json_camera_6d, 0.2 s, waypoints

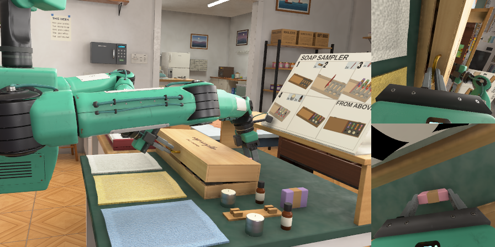R 242 140 1186, 25 94 23, 18 18 -97, 75. L -61 89 1164, 78 49 39, 52 -85 3, 9. Base. Camera 379, 5 -98 -17
{"right": {"position": [0.242, 0.140, 1.186], "rotation": [0.951, -0.285, 0.121, 0.178, 0.183, -0.967], "gripper": 0.075}, "left": {"position": [-0.061, 0.089, 1.164], "rotation": [-0.351, -0.175, 0.920, 0.518, -0.854, 0.035], "gripper": 0.009}, "base": [0.000, 0.000, 0.000]}

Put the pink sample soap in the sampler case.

{"right": {"position": [0.242, 0.138, 1.185], "rotation": [0.951, -0.284, 0.121, 0.178, 0.184, -0.967], "gripper": 0.070}, "left": {"position": [-0.060, 0.089, 1.163], "rotation": [-0.348, -0.178, 0.920, 0.519, -0.854, 0.031], "gripper": 0.006}, "base": [0.000, 0.000, 0.000]}
